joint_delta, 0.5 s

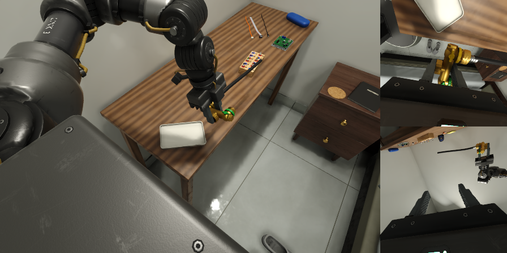R joints 23 56 -44 103 -5 31 53, 535 -224 203, 46 88 11, -89 46 -2, 70. L joints 94 50 -96 125 -68 -2 74, 459 229 174, 12 -30 -95, 99 0 12, 36. Torso joints 720. Camera 108 46 646, 46 36 -81, 62 -78 0

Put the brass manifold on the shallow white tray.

R500502501504500497502500 L632514318471451540777464 T499
